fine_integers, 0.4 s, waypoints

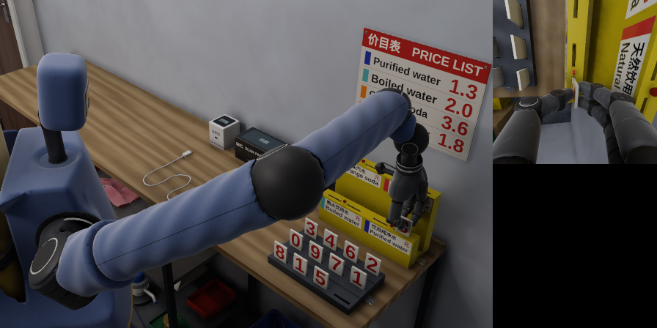R 879 -147 984, 14 9 -99, 82 55 17, 4, tips 0 -13 176, 15 13 177, -15 14 177. Base. Camera 289 -1149 1884, 15 82 -55, 98 -18 -1
87899,-14713,98371,14354,26913,2316,399,0,-1305,17578,1517,1327,17733,-1517,1361,17748,0,0,0

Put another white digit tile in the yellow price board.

87122,-15093,101813,14287,26778,2742,2087,0,-2283,17680,1517,2075,17740,-1517,2107,17751,18,-6,1
